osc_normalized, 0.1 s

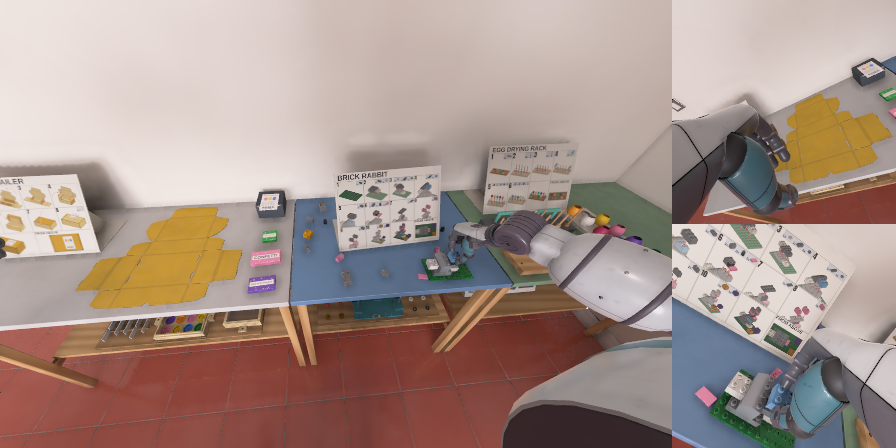R 510 -576 96, 0 0 -100, 97 -24 0, 13, tips 22 34 153, 24 80 154, 9 56 78. L 589 478 394, 1 0 -100, -100 0 -1, 36, tips 21 -30 154, 30 -86 154, 5 -87 154. Base. Camera 169 -26 711, 69 -23 -69, -32 -95 0

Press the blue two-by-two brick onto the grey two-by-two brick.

[0.022, -0.014, -0.025, 0.000, 0.000, -0.028, 1.00, 0.000, 0.000, 0.000, 0.000, 0.000, 0.000, 0.000, 0.000, 0.000, 0.000, 0.000, 0.000, 0.000, 0.000, 0.000, 0.40, 0.000, 0.000, 0.000, 0.000, 0.000, 0.000, 0.000, 0.000, 0.000, 0.000, 0.000, 0.000]
